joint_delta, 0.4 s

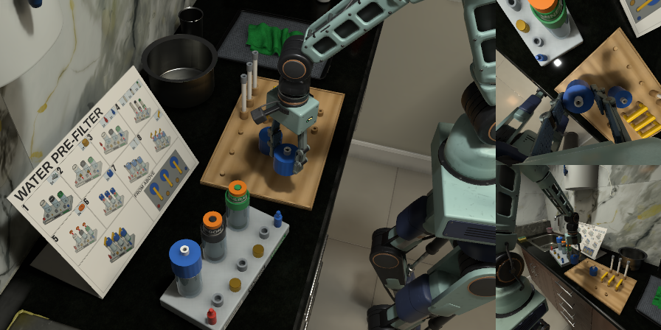R joints -16 18 -14 122 7 40 -58, 430 23 128, 2 0 -100, 82 -57 2, 58. Torso joints 404. Base. Camera 370 883 1082, 11 -65 -75, -98 -17 0

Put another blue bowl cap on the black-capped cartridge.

R511473584395450628223491
